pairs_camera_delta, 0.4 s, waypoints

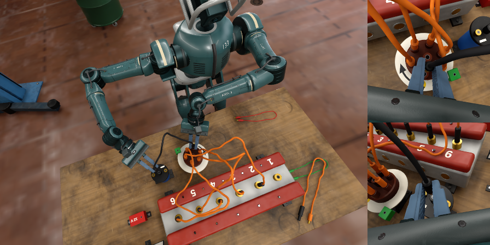R -126 189 719, 73 65 22, -57 75 -32, 13. L 42 102 757, -5 87 48, -98 -13 14, 13. Base. Camera 1711, -7 -43 -90

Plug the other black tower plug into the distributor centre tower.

R: position x=+0 y=+8 z=+13 rotation rx=-0.1 ry=+0.1 rz=+0.1 grip=-13 | L: position x=-4 y=+22 z=-5 rotation rx=-0.1 ry=-0.2 rz=+0.1 grip=-13 | base forward=+0 left=+0 turn_left=+0.0
